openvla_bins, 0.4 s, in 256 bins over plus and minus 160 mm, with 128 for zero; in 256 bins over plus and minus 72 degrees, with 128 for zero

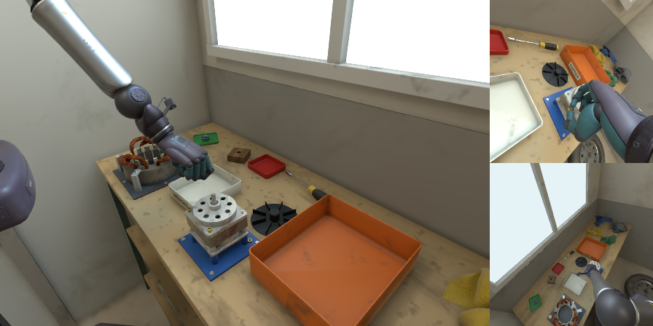R -125 45 701, 5 86 52, 96 11 -27, 0, tips 18 35 106, 19 56 107, 6 45 64, -10 42 58, -21 41 52. Base. Camera 1360, -5 -86 -51

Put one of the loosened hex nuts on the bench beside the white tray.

95 156 156 130 148 140 0 128 128 128 128 128 128 128 128 128 128 128 128 128 128 128 128 128 128
